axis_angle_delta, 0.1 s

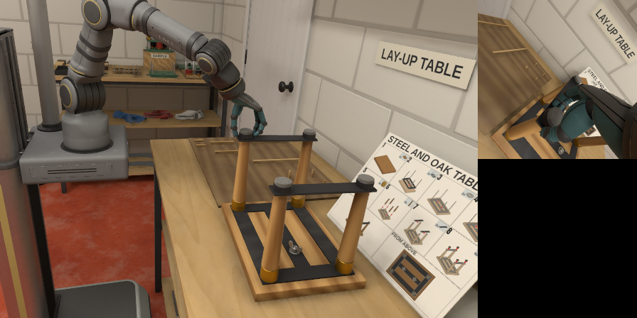R 469 -275 257, -2 -1 -100, 100 6 -2, 41, tips 13 12 104, 20 66 105, 5 65 105. Base. Camera 167 -1115 571, 30 87 -40, 95 -29 9

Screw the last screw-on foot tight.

position: 0.1 -0.2 0.2; rotation: 0.01 -0.02 1.00 38.0; gripper: 3.4; thumb: 0.0 0.5 0.0; index: 0.0 -0.5 0.0; middle: 0.0 -0.5 0.0
base: 0.0 0.0 0.0
